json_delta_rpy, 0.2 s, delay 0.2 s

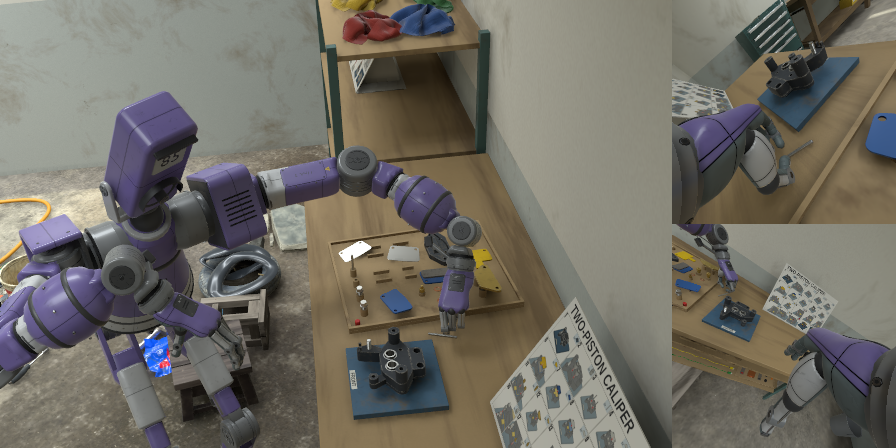R 482 -54 1089, 0 1 -100, 67 74 1, 96, tips 15 -12 123, 21 106 124, 4 106 125, -13 107 122. L 491 505 844, 0 -1 -100, -64 77 0, 6, tips 17 -32 107, 18 -62 108, 6 -43 73, -10 -40 66. Base. Camera 1479 -371 2014, -71 43 -55, 56 83 -7

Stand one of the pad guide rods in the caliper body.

{}
